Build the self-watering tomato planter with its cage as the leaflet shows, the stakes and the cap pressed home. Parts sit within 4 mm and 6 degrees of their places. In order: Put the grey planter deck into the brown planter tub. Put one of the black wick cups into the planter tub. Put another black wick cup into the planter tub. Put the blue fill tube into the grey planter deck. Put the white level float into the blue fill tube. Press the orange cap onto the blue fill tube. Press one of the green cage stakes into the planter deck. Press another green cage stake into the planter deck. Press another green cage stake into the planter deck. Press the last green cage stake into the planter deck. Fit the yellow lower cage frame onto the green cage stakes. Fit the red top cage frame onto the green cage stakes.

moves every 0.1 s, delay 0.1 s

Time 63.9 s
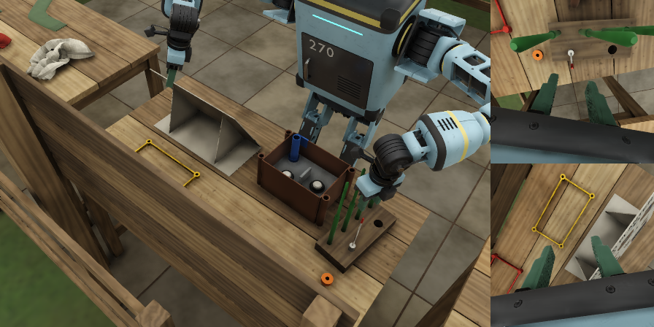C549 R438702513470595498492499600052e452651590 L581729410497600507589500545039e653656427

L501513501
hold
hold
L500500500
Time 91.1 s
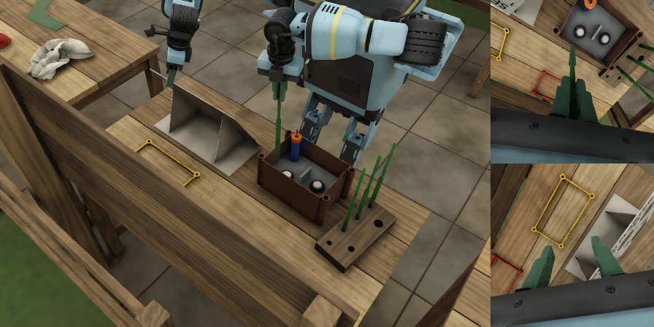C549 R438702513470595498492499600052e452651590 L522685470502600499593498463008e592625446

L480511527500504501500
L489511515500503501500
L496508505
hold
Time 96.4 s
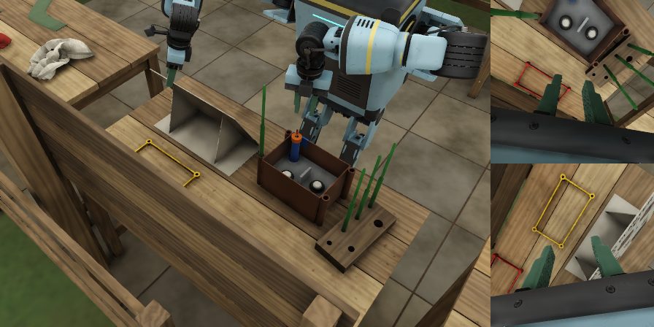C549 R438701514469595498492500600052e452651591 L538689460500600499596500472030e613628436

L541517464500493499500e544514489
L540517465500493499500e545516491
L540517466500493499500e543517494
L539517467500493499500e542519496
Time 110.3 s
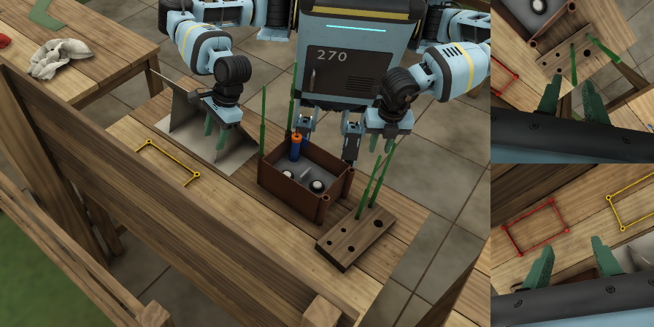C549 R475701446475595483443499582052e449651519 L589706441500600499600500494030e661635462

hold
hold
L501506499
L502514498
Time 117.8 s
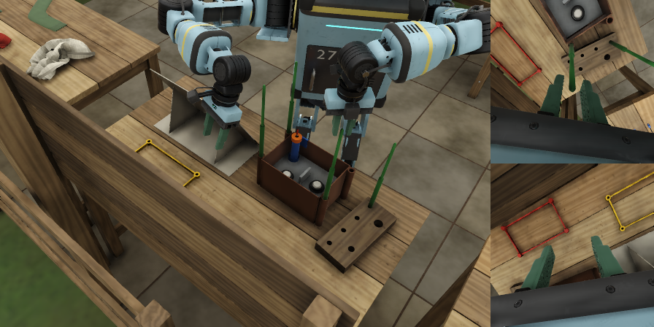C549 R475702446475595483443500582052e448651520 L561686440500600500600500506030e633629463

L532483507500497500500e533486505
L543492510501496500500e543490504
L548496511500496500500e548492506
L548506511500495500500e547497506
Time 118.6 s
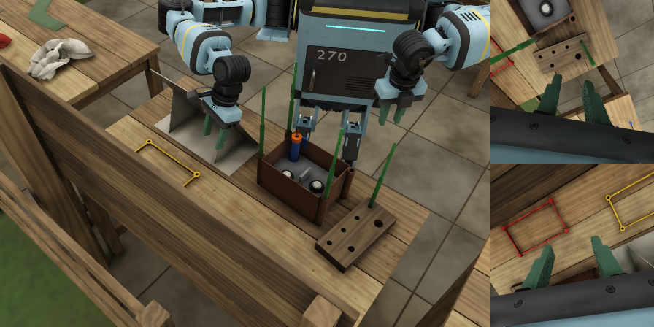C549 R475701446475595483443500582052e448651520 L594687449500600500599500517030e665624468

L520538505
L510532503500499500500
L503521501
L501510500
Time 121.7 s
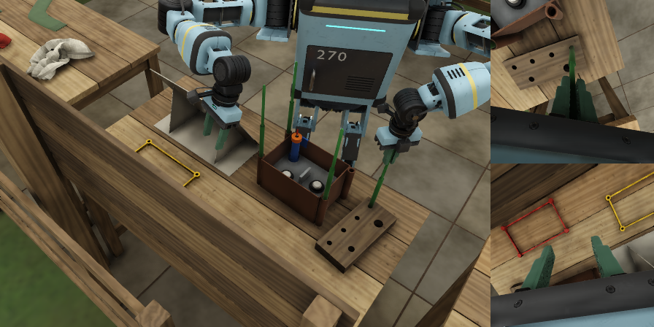C549 R475702446475595483443499582052e448651520 L604728450500600500598500520008e673642462

L500452501e504475512
L495445504500501499500e501472513
L490445508500502500500e497474512
L483448514500503500500
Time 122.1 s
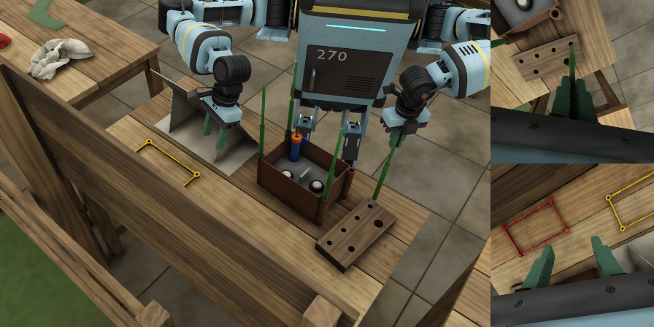C549 R475701446475595483443500582052e448651520 L604712451500600500598500519008e674633467

L478453520500504499500
L471467526500505499500
L466483530500506500500e468483502
L471497526500506500500
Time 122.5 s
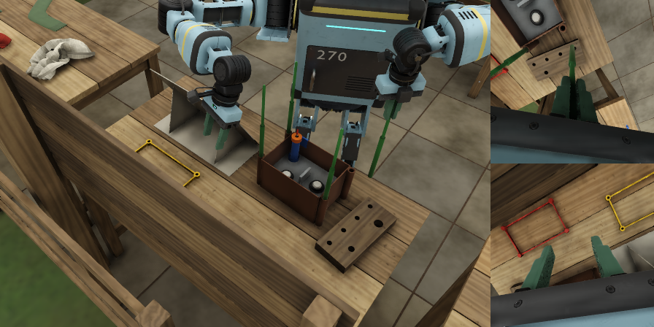C549 R475701446475595483443500582052e448651520 L596690458501600500599499514008e668623470

L480504518500504500500
L491505509
hold
hold
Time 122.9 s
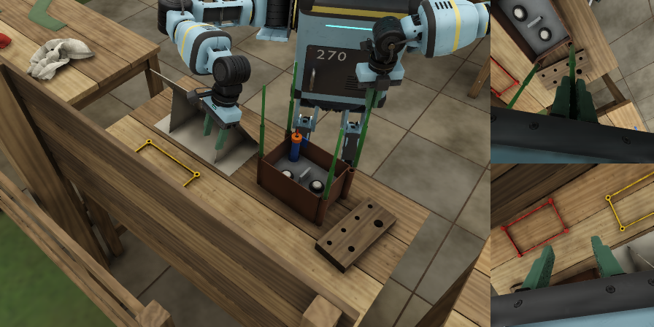C549 R475702446475595483443499582052e448651520 L585689468502600500600498507008e659620469

hold
L499508500500500501500
L498515501
L499518501500500501500e497505496
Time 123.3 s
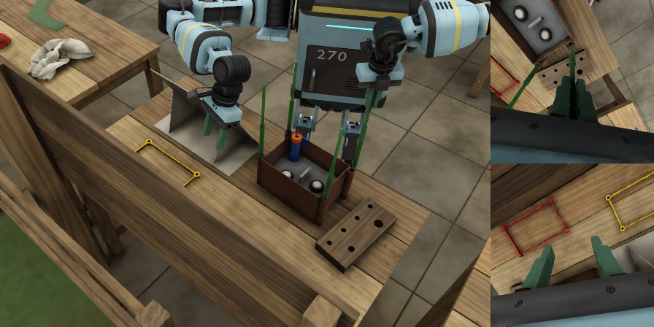C549 R475701446475595483443500582052e448651520 L585690468501600499600499507008e659621469

L499518501e498504497
L500521501e496507495
L500523501e496508494
L500520500e496507495
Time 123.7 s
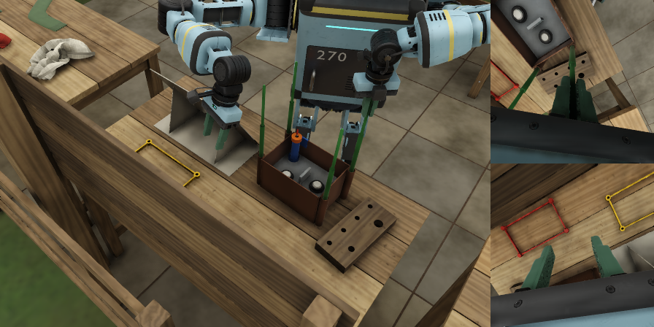C549 R475701446475595483443500582052e448651520 L585699468500600499600500507008e658624467

L500516500
L500510500
L500512500
L500513500
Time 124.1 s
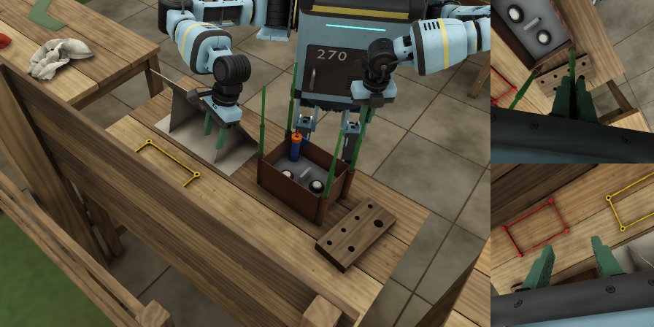C549 R475701446475595483443500582052e449650520 L585704468501600499600500507008e656626465

L500512499
L500507500
L500503500
L500502500
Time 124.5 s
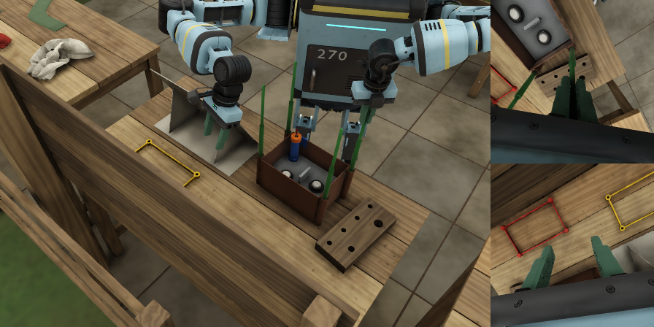C549 R475702446475595483443499582052e449651520 L585705468500600499600500507008e657626465

hold
hold
hold
L500500500500500500500
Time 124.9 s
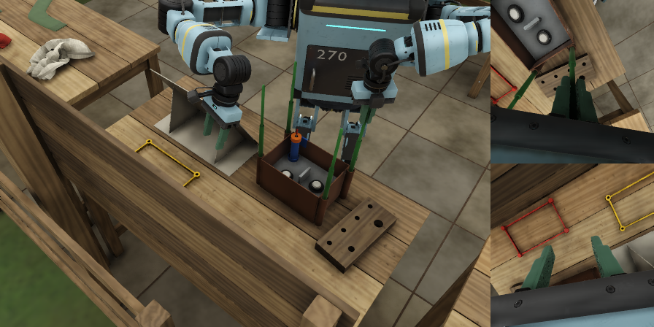C549 R475701446475595483443500582052e448651520 L585705468500600499600500507008e657626465

hold
hold
hold
L500500500500500500516
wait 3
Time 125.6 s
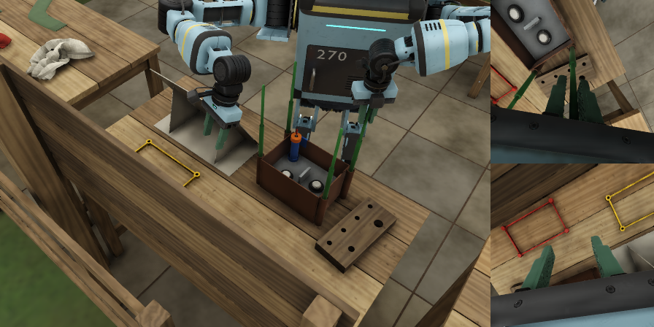C549 R475701446475595483443500582052e448651520 L585705468500600499600500507024e657626465

hold
hold
R496506505500503499475 L500493500
R491512512500506498500 L499483500
R485520520500511497500 L499468499500500499500
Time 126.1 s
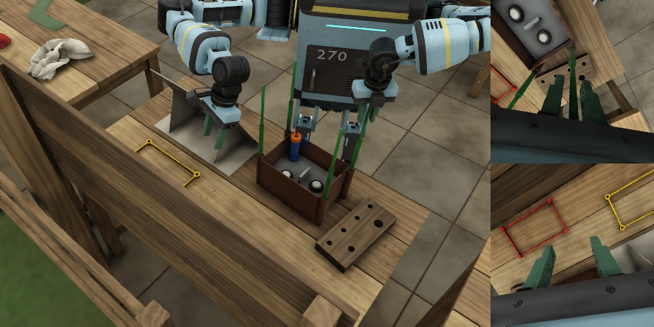C549 R474703448475595484446500584043e448651520 L585703468500600499600500507024e657626465

R481527527500515497500 L500457499e505483511
R478532531500517496500 L501454499500499500500e507482513
R477533532499517495500e494508518 L503457499500497501500e509485513
R476533533499518495500e488517534 L509471498501492501500e513490510
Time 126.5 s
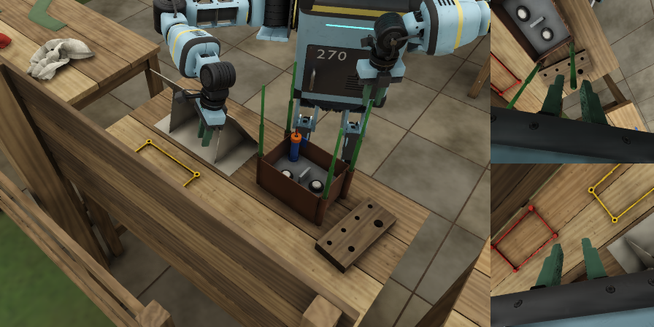C549 R466715459477597489466503594027e443657530 L585684468500600499600500508024e660620470

R477534534500518495500 L515490497502488501500e517497507
R476531533499518496500 L518498495501484503500e522499508
R477535533500518496500 L521508495502482503500
R477533532500518495500 L522508495501482503500
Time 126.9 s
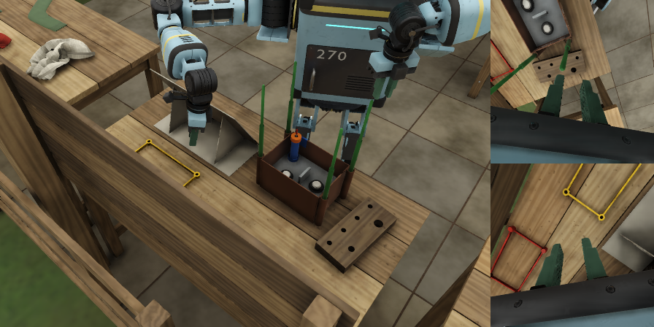C549 R456729474482598494492505600027e438664545 L591680467496600501596503527024e667617474

R477532532500518495500 L521506495501482503500
R477533532500518496500 L520507495501482502500
R477533533500518496500 L521508495501482502500
R477533533499518496500 L521508495501482503500e525505511
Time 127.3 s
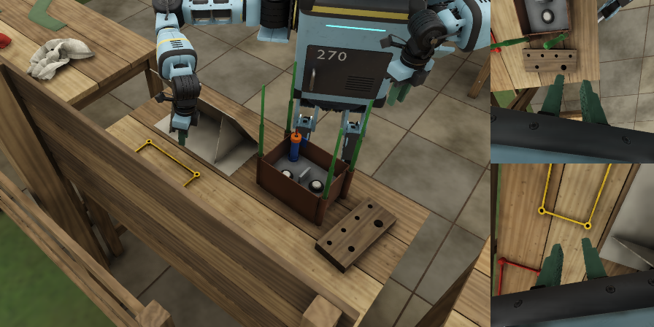C549 R446743487487599498520505598027e437669559 L600683465492600501585506552024e678621476

R477533532499518495500 L522508495502481503500
R477533532500518495500 L521507495501482503500
R478533532500517496500 L521508494501482503500
R479531531499517496500 L521507494501482503500
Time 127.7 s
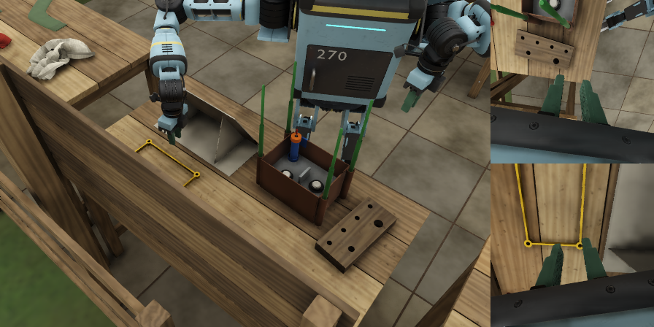C549 R436758501494600500545503589027e438671569 L609687463487599501567509573024e689624481

R480529529499516496500 L521507495502481502500
R484522522500512497500 L521507495502482502500e522518508
R489514514500508498500e502502504 L521507494501482503500
R495507506e502504502 L522508494501482503500
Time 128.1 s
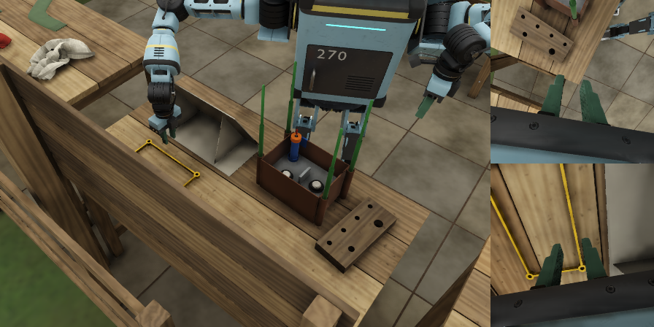C549 R429769512500600500563500578027e439671574 L618690460482598499544509589024e699630485

R499502502 L521508495501482503500
L521506495501482503500e521521513
L521507494501482502500e519523511
L521507494501482502500e517518514
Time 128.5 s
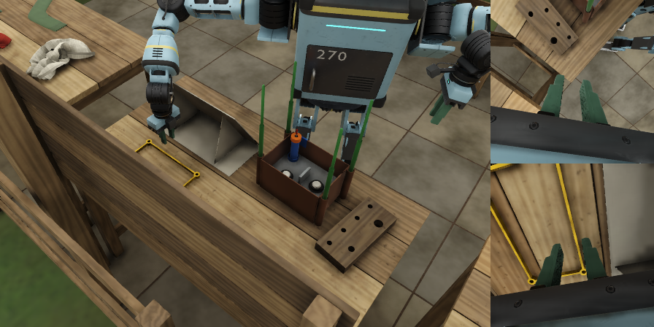C549 R428770513500600500565500576027e439672575 L628693458478597496518508598024e708639491

L521507494501481503500
L521508494501482503500
L522507494501482503500
L522507494502482503500e514521515
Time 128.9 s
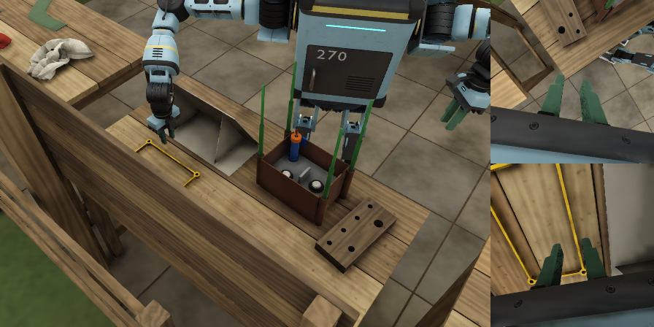C549 R428770513500600500565500576027e439672575 L637696455476597491490506599024e715647497

L521507494502482503500e512520515
L521507494501482502500e511518516
L521506495500482502500
L521507495501482502500
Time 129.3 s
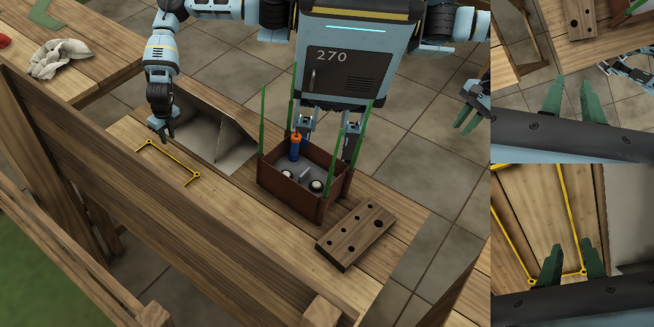C549 R428770513500600500565500576027e439672576 L645699453474596488467503594024e721655504

L520507495502484502500
L515505496501487502500
L510503497500492501500
L505502499500496501500
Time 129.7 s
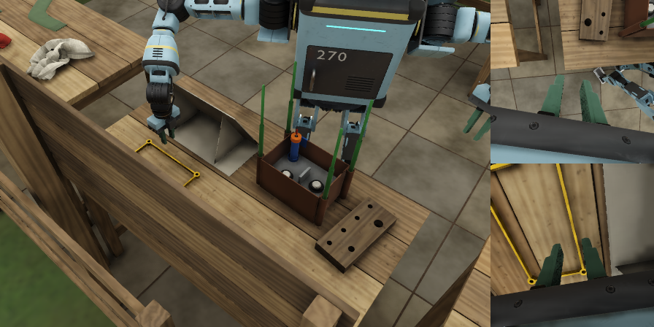C549 R428770513500600500565500576027e439672575 L653702451474595483444500583024e724662510

L501501500
hold
hold
hold
R501508500
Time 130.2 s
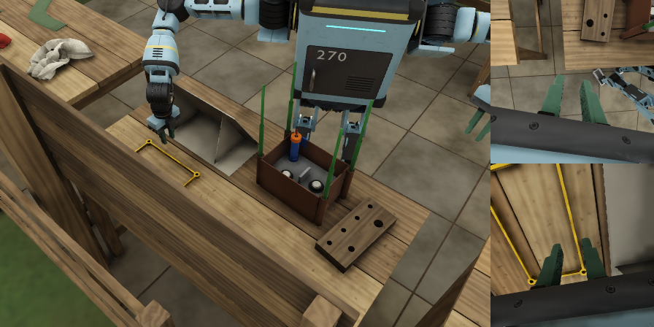C549 R428770513500600500565500576027e439672575 L654702451474595483442499582024e724663511

R501518500
R501530499
R502539499
R502544500
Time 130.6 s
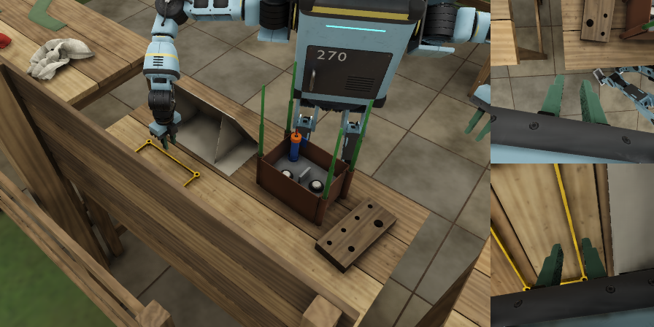C549 R429779513500600500565500576027e438673570 L654702451474595483442499582024e724663511

R501542500499500499500e500514470
R501533500
R501524501
R501512500
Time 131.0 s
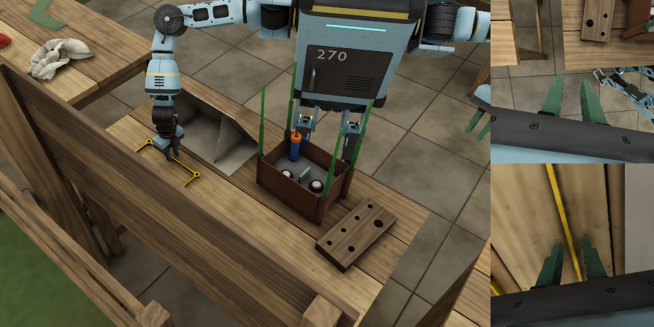C549 R429795513501600500565499576027e438678558 L654702451474595483443499582024e724662511

R500502499
hold
hold
R500500500500500500472
hold
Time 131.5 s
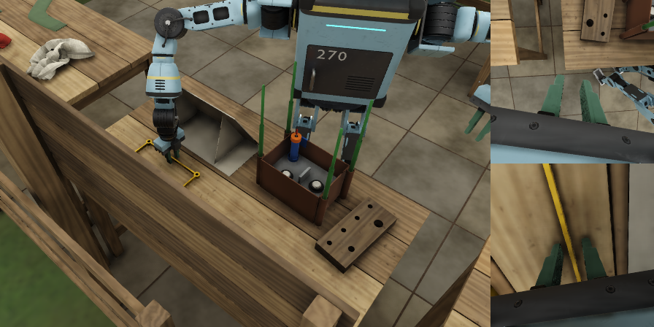C549 R429797513501600499565500576027e438679555 L654702451474595483443499582024e724662511

hold
hold
hold
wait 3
R500491500
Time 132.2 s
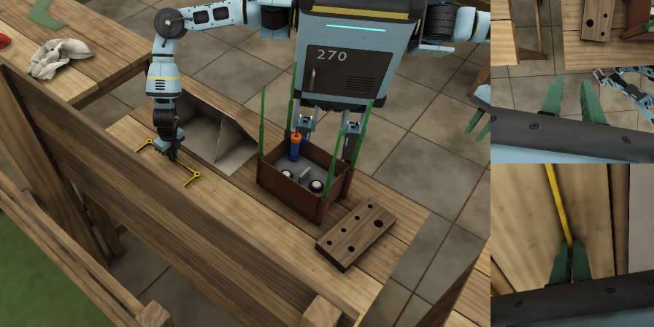C549 R429797513501600499565500576005e438679555 L654702451474595483442499582024e724662511

R499480500
R499465500
R500453500
R500446500
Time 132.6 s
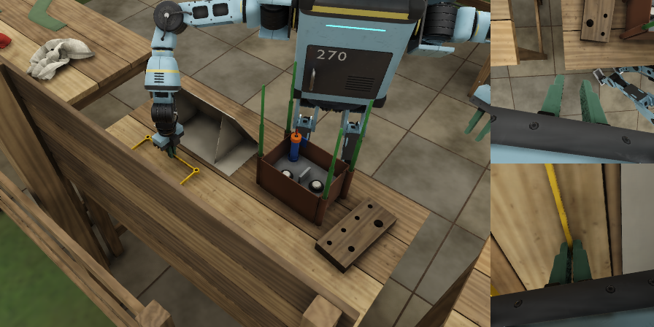C549 R429791513501600499565500576005e438675562 L654702451474595483442499582024e724662511

R500444499
R500444499
R500443499
R501444500e507497525
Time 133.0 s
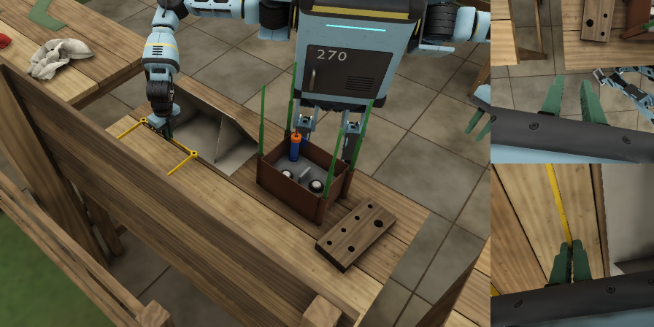C549 R429768513501600499565500576005e439669577 L654702451474595483442499582024e724662511

R503444499e506499520
R508445498e505500515
R513444496
R520449496
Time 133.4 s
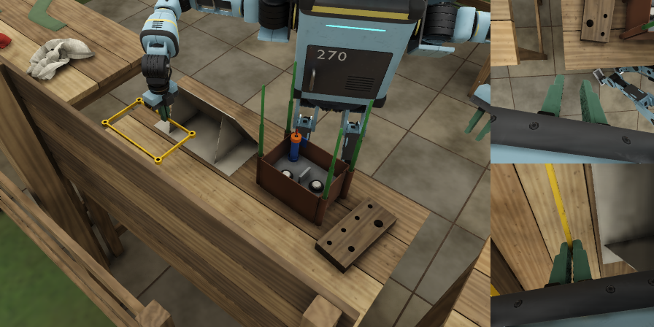C549 R430740512500600498564501576005e442668586 L654701451474595482443499582024e724662511

R525449494500501500500
R531453493
R536457492
R539459491
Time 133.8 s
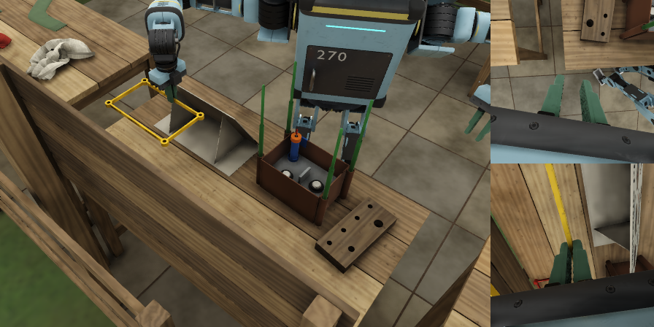C549 R441718511500600499565501576005e442667587 L654702451474595483442499582024e724663511

R540460492
R540460492500500499500
R541460491
R541461491
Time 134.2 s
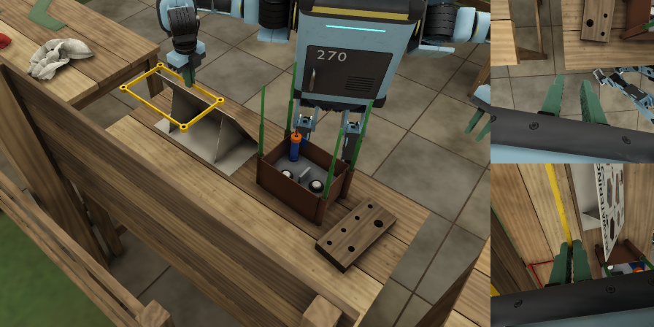C549 R457700508500600499565501576005e440666579 L654702451474595483442499582024e724663511

R540462491
R536466492
R533472493e498488463
R533475494e501482466
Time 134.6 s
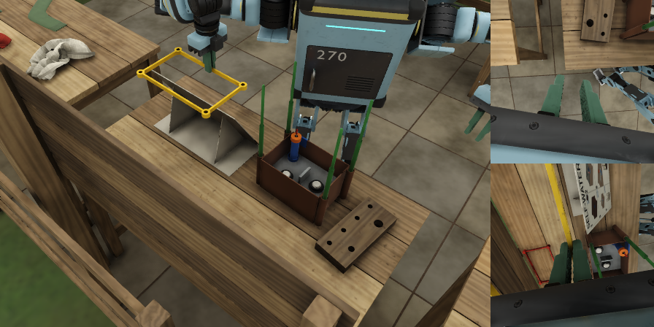C549 R473684504500600499565501576005e437664562 L654702451474595483442499582024e724663511

R539474493e504476463
R546474491500501500500e508472456
R551477490
R553482490
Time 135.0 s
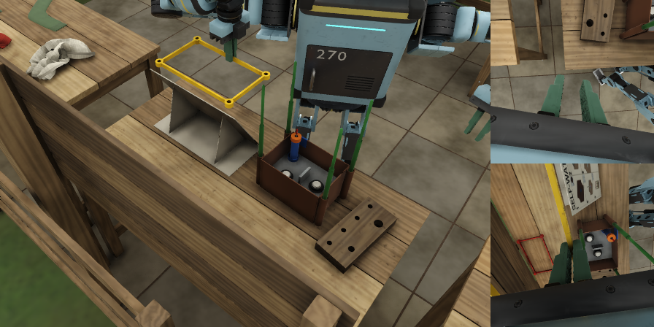C549 R490673501500600499566501576005e439654546 L654702451474595483443499582024e724662511

R555487490
R555492490
R556498490e530474457
R556503490e533476460
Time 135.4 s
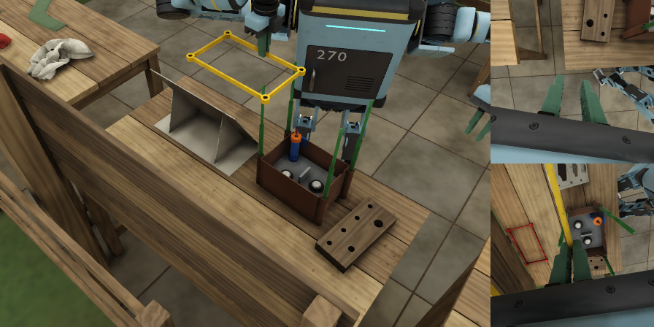C549 R513667497500600500566501575005e449642524 L654702451474595483442499582024e724662511

R556506489500501500500e536480460
R556508489e541485459
R555510489e542488463
R554511490500500499500e544490467
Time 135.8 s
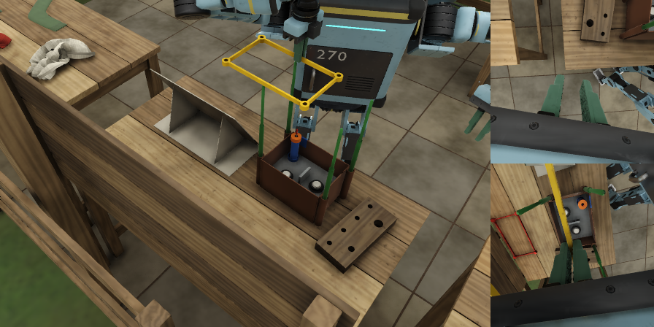C549 R537669492499600500566501575005e465633506 L654702451474595483442499582024e724662511

R550512491e543491473
R543514492 L500500500
R526516494
R511518496
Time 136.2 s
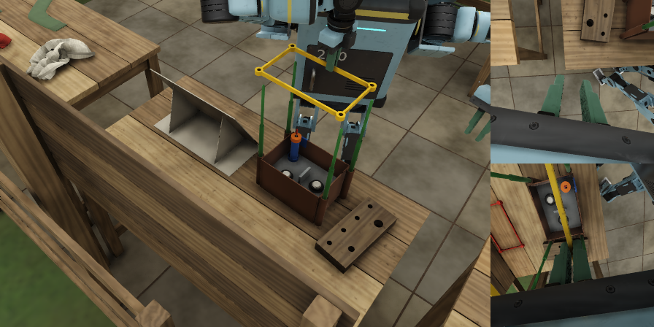C549 R559674489499600501566500575005e483629494 L654702451474595483442499582024e724662511

R502512499
hold
hold
hold
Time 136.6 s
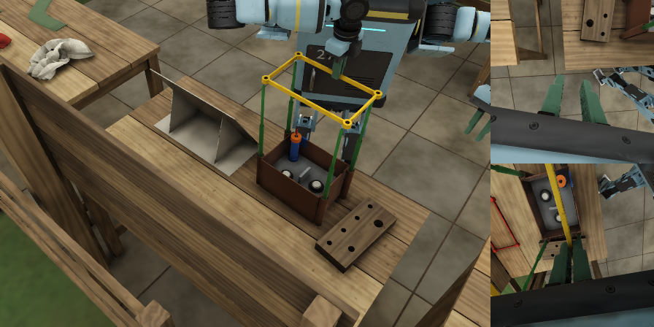C549 R561679488500600500566500575005e486631492 L654702451474595483443499582024e724662511

R497499504498501499500
R494500508497501498500
R494506508498501498500
R497512504
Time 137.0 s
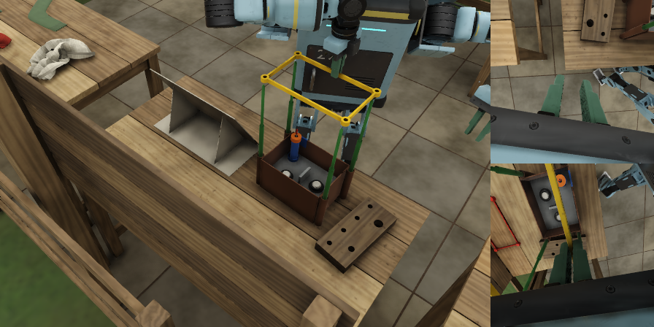C549 R561679489501600499567500574005e484631493 L654702451474595483442499582024e724662511

R499515501
R500517500500500500500
R500521500
R500527501
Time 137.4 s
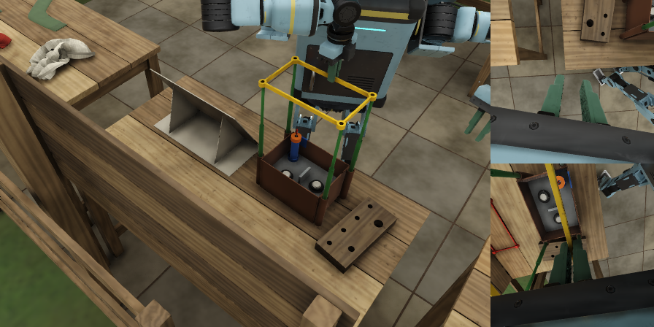C549 R560684491502600498568500574005e482634492 L654702451474595483442499582024e724662511

R499532500
R499535500e499513494
R499537501e501515493
R499537501
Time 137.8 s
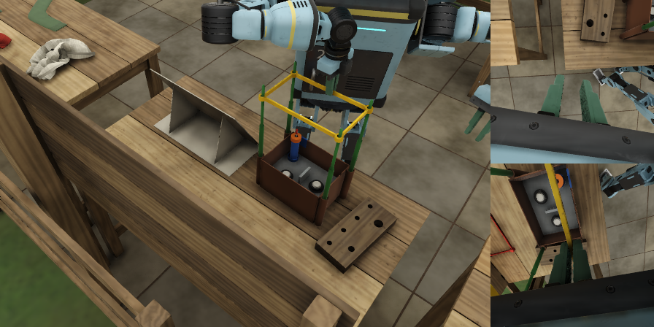C549 R560696490503600497567500574005e482640490 L654702451474595483442499582024e724662511

R499538501
R499537500
R499534500
R499530501
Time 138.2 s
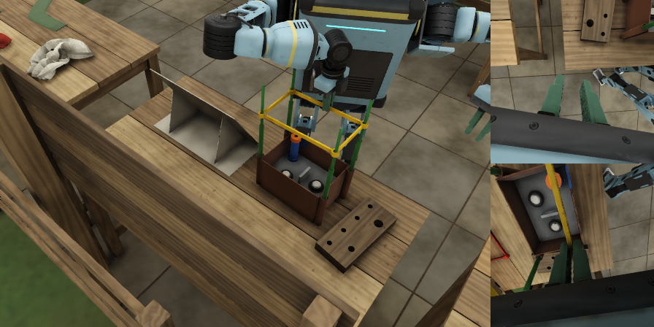C549 R560714490503600497567500574005e483649486 L654702451474595483442499582024e724662511

R499522501
R499514501
R499507500499500500500
hold
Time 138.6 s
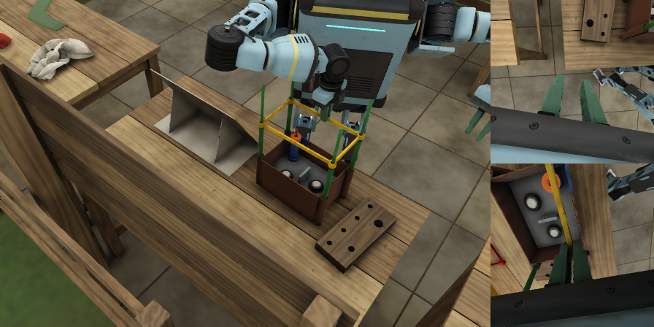C549 R560723491502600498567500574005e484654484 L654702451474595483442499582024e724662511

hold
R500500500500500500500
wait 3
R500500500500500500515
hold
